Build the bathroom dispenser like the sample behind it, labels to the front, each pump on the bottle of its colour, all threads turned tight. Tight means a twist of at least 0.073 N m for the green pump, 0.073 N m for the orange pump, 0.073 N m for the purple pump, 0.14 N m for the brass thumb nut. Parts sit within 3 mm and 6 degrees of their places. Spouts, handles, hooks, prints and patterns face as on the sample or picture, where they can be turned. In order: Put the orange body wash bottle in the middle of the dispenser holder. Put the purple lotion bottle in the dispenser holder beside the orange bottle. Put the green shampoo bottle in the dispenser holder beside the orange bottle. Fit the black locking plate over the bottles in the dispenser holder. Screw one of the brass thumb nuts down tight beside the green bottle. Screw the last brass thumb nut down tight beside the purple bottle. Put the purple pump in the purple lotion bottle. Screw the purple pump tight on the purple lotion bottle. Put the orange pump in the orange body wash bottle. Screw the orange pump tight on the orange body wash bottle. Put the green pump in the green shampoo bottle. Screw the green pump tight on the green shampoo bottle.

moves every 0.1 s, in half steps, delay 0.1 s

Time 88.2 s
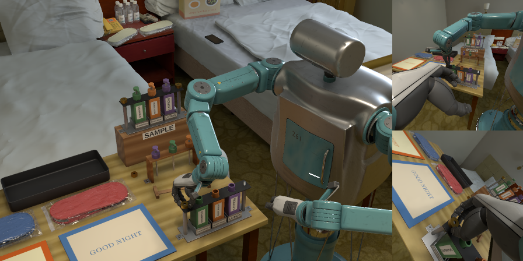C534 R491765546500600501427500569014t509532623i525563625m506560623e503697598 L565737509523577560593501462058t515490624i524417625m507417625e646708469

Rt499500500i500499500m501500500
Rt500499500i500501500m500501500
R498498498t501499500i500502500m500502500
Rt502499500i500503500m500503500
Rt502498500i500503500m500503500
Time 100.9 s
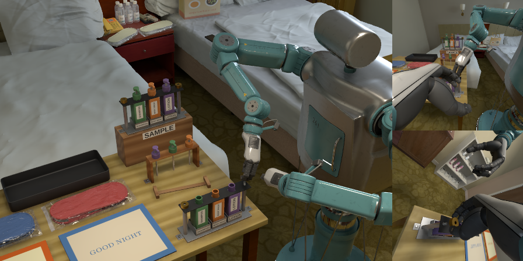C534 R541758574473596501497500400017t514532624i524565625m506564624e526685660 L565737536538577552580501440058t515490624i524417625m507417625e634708476

hold
hold
hold
R502506500
R504514500
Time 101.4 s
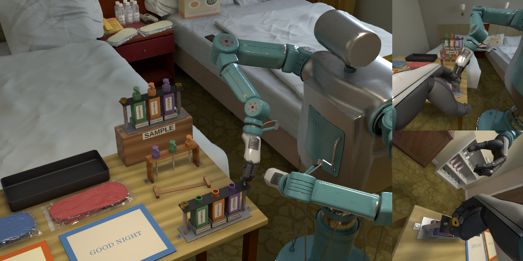C534 R541759574473596501497500400017t514532624i524565625m506564624e526686660 L565737536538577552580501440058t515490624i524417625m507417625e634708476

R504518502
R502516500498500498500
R500516500
R500514500
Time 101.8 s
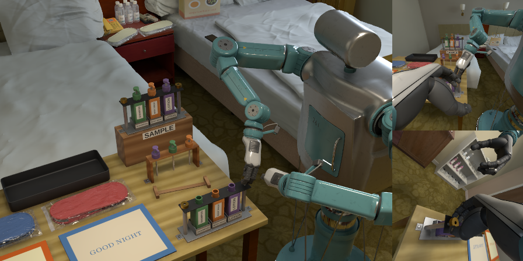C534 R541762574474597500497499400017t514532624i524565625m506564624e525689660 L565737536538577552580501440058t515490624i524417625m507417625e634708477

R500508500
hold
hold
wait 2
R500502500503500488500t501509498i500495499m500497499
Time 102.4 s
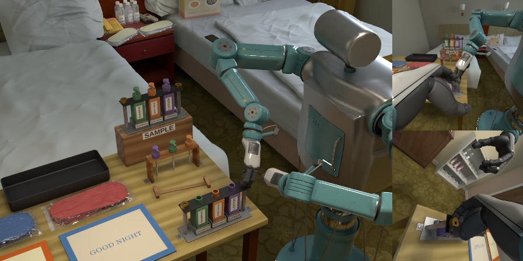C534 R541763574474597500497499400017t514532624i524565625m506564624e525690660 L565737536538577552580501440058t515490624i524417625m507417625e634708477

R498500496503500473500t501500500i500499500m500499500e501484510
R495500491502500464500t500499500i500501500m500501500
R496500484500500464500t500499500i500502500m500502500
R509498479499500476500t501500499i500503500m500503500e501492488
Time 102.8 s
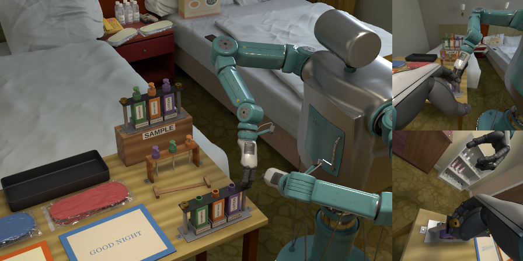C534 R541763573489599501497501400021t513529624i524565625m505564625e526687661 L565737536538577552580501440058t515490624i524417625m507417625e634708477

R523498473t501501499i500504500m500504500e501496474
R520500463t502503499e502500464
R505500457t501506499i500501500e503500459
R483500464t500507498i500499500
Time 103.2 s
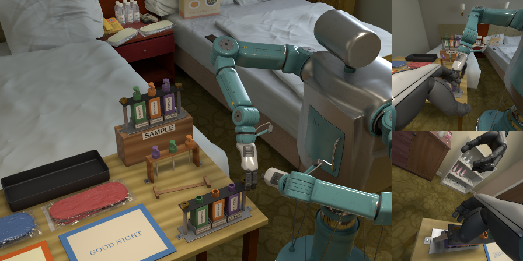C534 R545763567500600501497501400031t516522625i524569625m505568625e526687654 L566737536538577552580501440058t515490624i524417625m507417625e634708476

R467500476t498506498
R459500497
R462500517t496501500
R478500533t498498501
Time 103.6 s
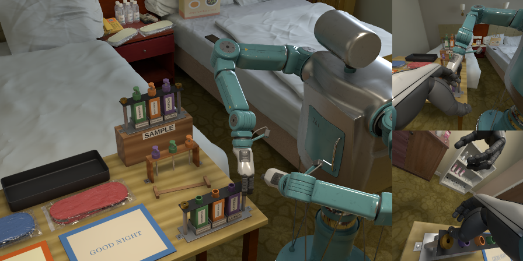C534 R539763564500600501497501400023t515530622i524568625m505569625e526686654 L565737536538577552580501440058t515490624i524417625m507417625e634708476

R495500539
R518502534t500494502
R535502522t501494502
R542502501t504494501
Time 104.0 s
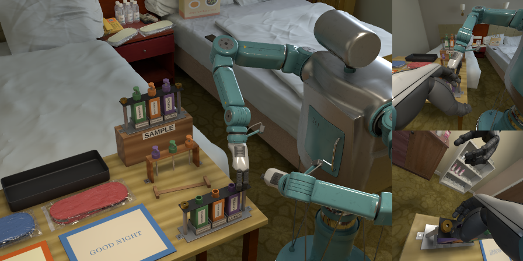C534 R538763571499600501497501400026t509528623i524568625m505569625e526687660 L565737536538577552580501440058t515490624i524417625m507417625e634708477

R540500481t506499500
R524500465t507503500e502498464
R503498457t505507499
R481498464t502508499
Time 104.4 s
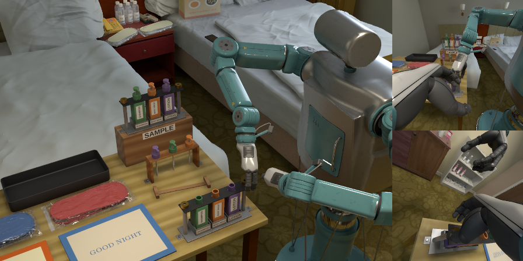C534 R544764568500600501497501400034t515519625i524568625m505569625e526687656 L566737536538577552580501440058t515490624i524417625m507417625e634708477

R467498478t499508499
R460500499t496506499
R464500519t494502500
R480502533t494499500
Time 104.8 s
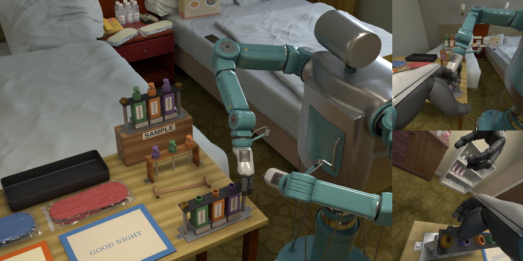C534 R539763564500600501497501400023t519530623i524568625m505569625e526687653 L566737536538577552580501440058t515490624i524417625m507417625e634708476

R499502538t495495501
R520502534t497492501
R535502520t500491502e500494514
R542502499t504492502
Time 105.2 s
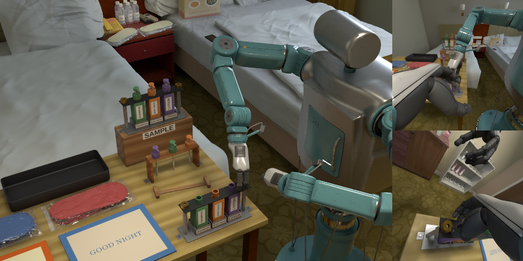C534 R538763571499600501497501400025t507529623i524568625m505569625e526686660 L565737536538577552580501440058t515490624i524417625m507417625e634708476

R540500477t507497501
R521500461t508502500
R499500458t506507499
R478498466t502509499
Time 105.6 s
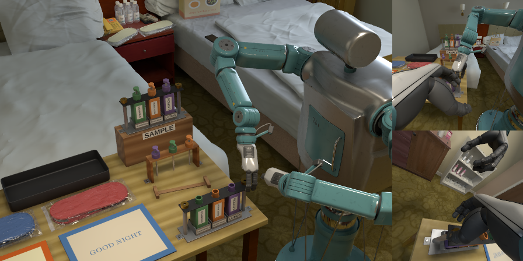C534 R544764568500600501497501400035t514518625i524568625m505569625e526687656 L566737536538577552580501440058t515490624i524417625m507417625e634708477

R463498480t498509499
R458500503t495506499
R466502522t494502499
R484502536t494499500e498494534
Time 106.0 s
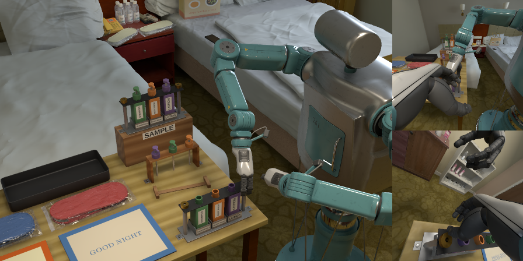C534 R538763564500600501497501400022t517532623i524568625m505569625e526687655 L565737536538577552580501440058t515490624i524417625m507417625e634708476

R503502540t496495501e500490532
R524502531t498493502
R538500515t501492502
R543500493t505494501
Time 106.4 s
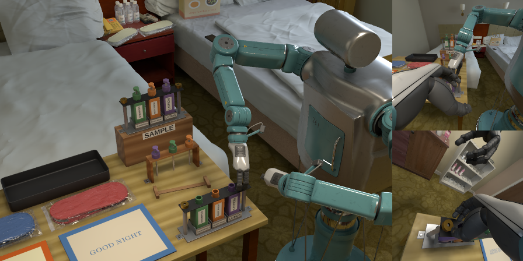C534 R539764571499600501497501400026t507528623i524568625m505569625e526686660 L565737536538577552580501440058t515490624i524417625m507417625e634708477

R537500473t507498501
R517500460t507503500
R495500456t504507499
R474498469t501509499
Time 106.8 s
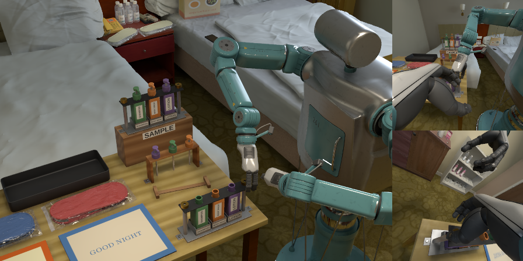C534 R545764567500600501497501400035t515518625i524568625m505569625e526687655 L566737536538577552580501440058t515490624i524417625m507417625e634708477

R460498485t498508499
R459500507t495505499
R469502526t495501500
R488502536t495498500e498492534
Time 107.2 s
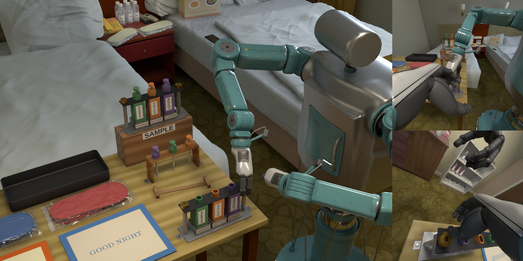C534 R538764565500600501497501400022t517532623i524568625m505569625e526687655 L565737536538577552580501440058t515490624i524417625m507417625e634708476

R509502537t496495501
R528502529t499493501
R540500513t502491502
R543500491t506493502
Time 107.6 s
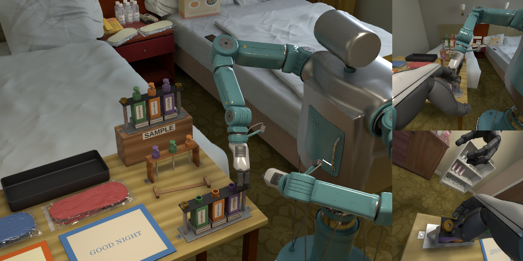C534 R538764571499600501497501400023t508530622i524568625m505569625e526686659 L565737536538577552580501440058t515490624i524417625m507417625e634708476

R537500473t509498501
R521500473t508504500
Rt505507499
Rt502507499
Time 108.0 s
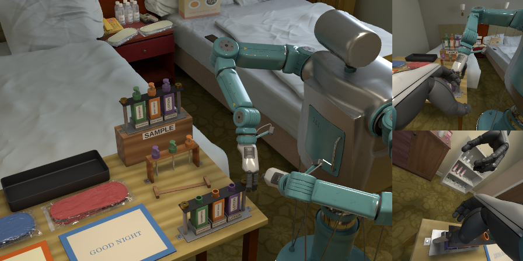C534 R545764567500600501497501400031t516522624i524568625m505569625e526687655 L566737536538577552580501440058t515490624i524417625m507417625e634708476

Rt499504500
Rt498500500i500501500
R500500498t498498500i500502500m500501500
R497500494t498497500
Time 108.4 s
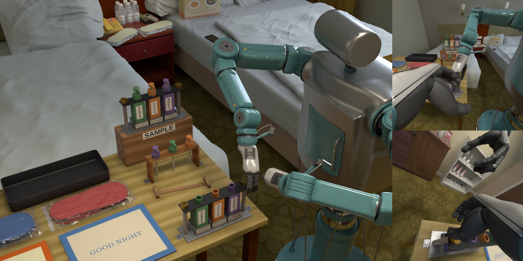C534 R545764567500600501497501400028t516526624i524568625m505569625e526687655 L565737536538577552580501440058t515490624i524417625m507417625e634708477

R497500490
R495500489
R492500487t498500500
R491500489t497501500
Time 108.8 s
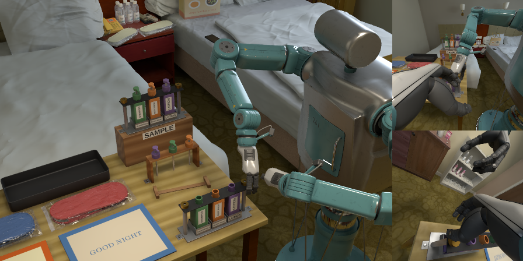C534 R544764565500600501497501400033t517521624i524570625m505570625e526688653 L566737536538577552580501440058t515490624i524417625m507417625e634708477

R489500489t496502500
R487500492t495502500
R498500500500500500500t494503499
Rt492504499
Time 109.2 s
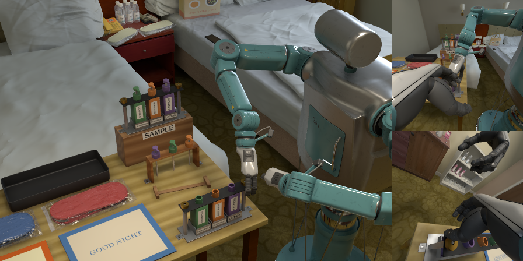C534 R543764564500600501497501400034t519521625i524570625m505570625e526688652 L566737536538577552580501440058t515490624i524417625m507417625e634708476

Rt491504499
Rt492504499
hold
hold
R496498498498498502500t492504498
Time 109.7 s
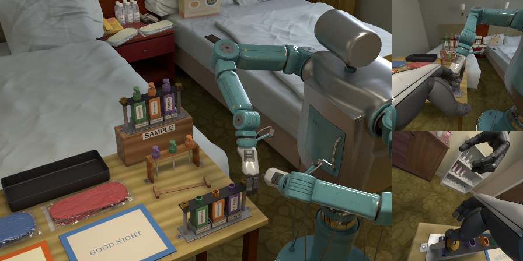C534 R544764564501600501496501400032t516523625i524570625m505570625e526688653 L566737536538577552580501440058t515490624i524417625m507417625e634708477

R500488502
R499478506498498502500
R481478525498498502500t493503499
R467488542t498500500
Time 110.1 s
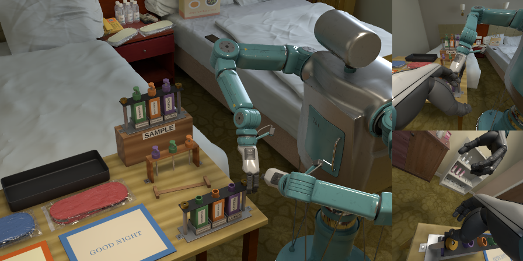C534 R544762565499600500497500400028t510527623i524570625m505570625e526687654 L565737536538577552580501440058t515490624i524417625m507417625e634708477

R475502543t505497501
R489514529t507496502i500501501m501501501
R500522514
R500522504
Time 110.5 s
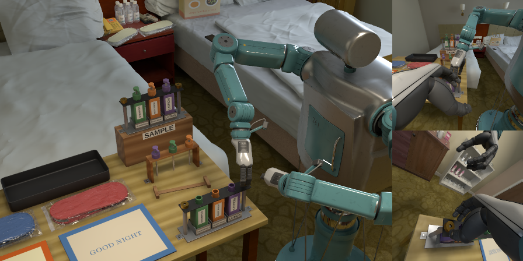C534 R540761572499600499498499400030t512525624i524570625m506570625e526686662 L565737536538577552580501440058t515490624i524417625m507417625e634708477

R500514502
R500506500
hold
hold
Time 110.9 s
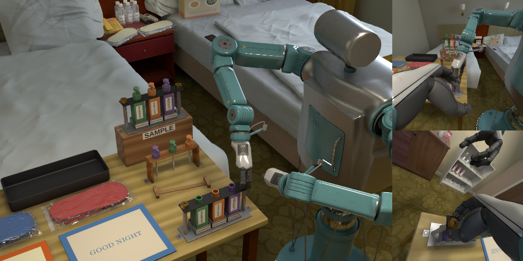C534 R540765573499600499498499400033t515523625i524571626m506571626e525688663 L565737536538577552580501440058t515490624i524417625m507417625e634708477

hold
Rt500506500i500494500m500494500
R500502500
Rt500506500i500494500m500494500
R500500500t500503500i500494500m500494500
Rt501504499i500498499m500498499
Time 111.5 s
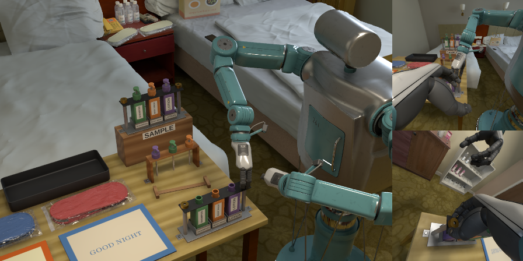C534 R540765573499600499498499400023t515527625i524565626m506565626e525689663 L565737536538577552580501440058t515490624i524417625m507417625e634708477

Rt501513496i499495498m500496497
Rt502522493i498491497m499493496
Rt502524491i498489496m499492496
R500498498500506500500t503524491i498487496m499492497
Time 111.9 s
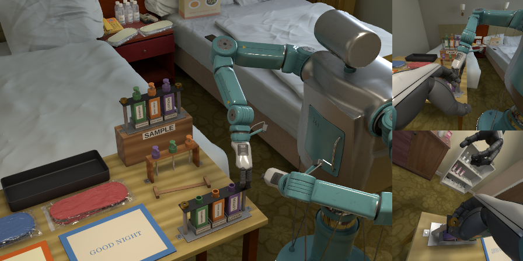C534 R540765573499600500498500400017t515530624i524564625m506560623e525689663 L565737536538577552580501440058t515490624i524417625m507417625e634708477

R500498498500516500500
R502498498500538500500t503523492e498514498
R502498498500562500500
R500498498498580500500
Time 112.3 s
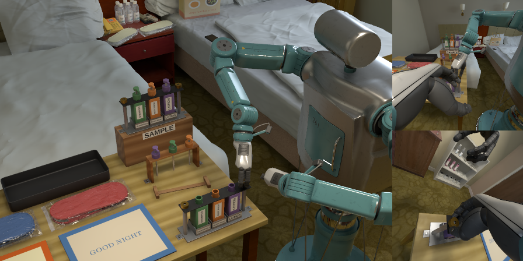C534 R540765573499600500473500404015t512531624i524562625m505560624e525692662 L565737536538577552580501440058t515490624i524417625m507417625e634708476

R500498498498588500500e499532458
R500498496498586500500t507522493i498489497
R500498496498578500500t509521493i498490497
R500496496498566502500e507512443
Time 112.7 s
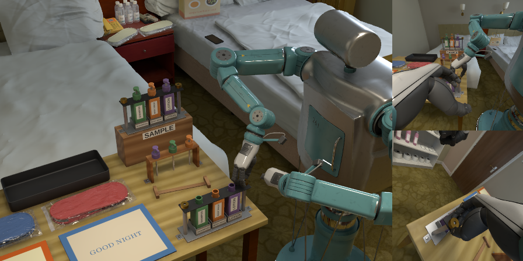C534 R540765573500600500424500435013t508532623i524561625m505559623e525698653 L565737536538577552580501440058t515490624i524417625m507417625e634708476

R500496496500552502500t513518494i498491497m501495498
R500498496500530500500t513517495i498492497m501496499
R500498496500512500500t514516495i498493497m500497499
Rt515515496m500497499
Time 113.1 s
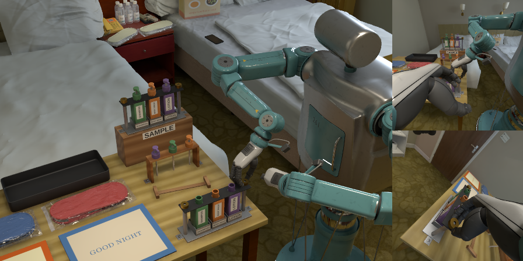C534 R540765574500600500411499454014t508532623i525562625m506559624e526699647 L565737536538577552580501440058t515490624i524417625m507417625e634708477

Rm500498499
Ri498491497
Rt514516495
hold
R503496492t507508498i499495499
Rt499500500i501500500m500500501
Rt500499500i500501500m500501500
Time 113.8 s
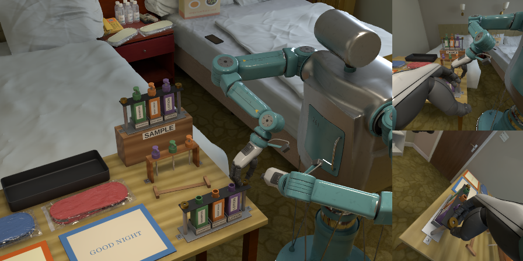C534 R539765574499600500411499455015t509531624i524563625m506558623e526699646 L565737536538577552580501440058t515490624i524417625m507417625e634708477

R503496492t501499500i500502500m500502500
Rt502499500i500503500m500503500
Rt503498500i500503500m500503500
Rt506494500i500506500m500509500
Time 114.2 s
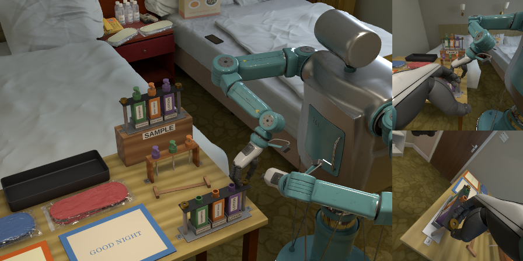C534 R540764573499600500411499455021t507528624i524565625m506561624e526699646 L565737536538577552580501440058t515490624i524417625m507417625e634708477

Rt508494500m500511501
Rt507495500
Rt503499500m500504501
R498500500500494500500
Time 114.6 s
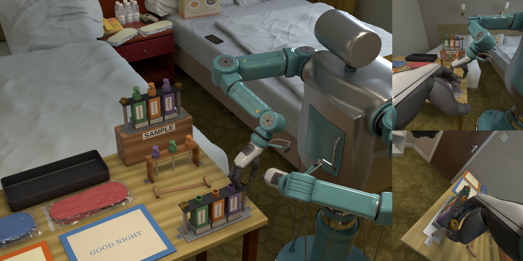C534 R540764573499600500411499455034t516521624i524571625m506570624e526699646 L566737536538577552580501440058t515490624i524417625m507417625e634708477

R498500500500460500500m500502501
R500500500500422500500e490480568
R500502500500402500500m501505502
R498502498502398500500
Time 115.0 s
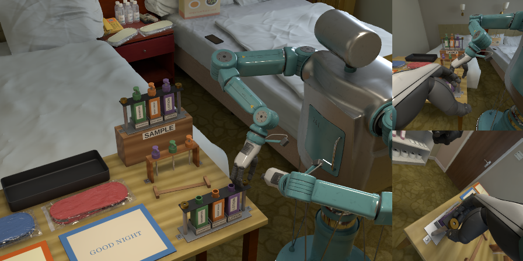C534 R540764573499600500439499421033t516522624i524571625m506569625e525696657 L566737536538577552580501440058t515490624i524417625m507417625e634708477

R498502498502400498500m501505502e502458546
R502500500500404498500m500501500e507428511
R500498500498438500500m500499499
R496498498498476500500m500498499
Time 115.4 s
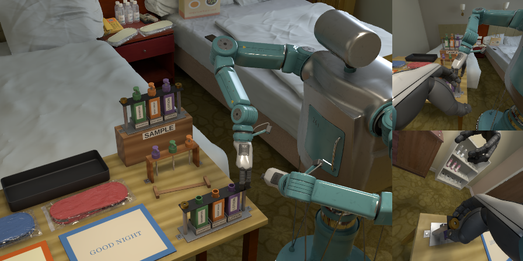C534 R540764573499600500496500400034t516522624i524571625m506572626e526686661 L566737536538577552580501440058t515490624i524417625m507417625e634708476

hold
Rt500501501
hold
hold
